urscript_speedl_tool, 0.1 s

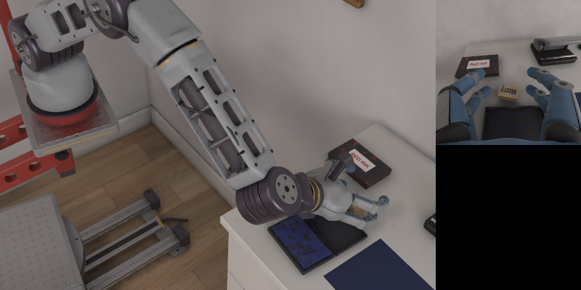R 266 710 572, 75 50 43, 50 0 -87, 72, tips 18 -47 147, 18 41 147, -18 41 147, -18 -41 147. Base. Camera 762, 0 71 70, 100 0 0

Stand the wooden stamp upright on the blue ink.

speedl(in_tool([-0.042, 0.001, 0.025, 0.00, 0.00, 0.00]), a=5)
rq_move(126)
set_thumb([0.000, 0.000, 0.000])
set_index([0.000, 0.000, 0.000])
set_middle([0.000, 0.000, 0.000])
set_ring([0.000, 0.000, 0.000])
set_base([0.000, 0.000, 0.00])
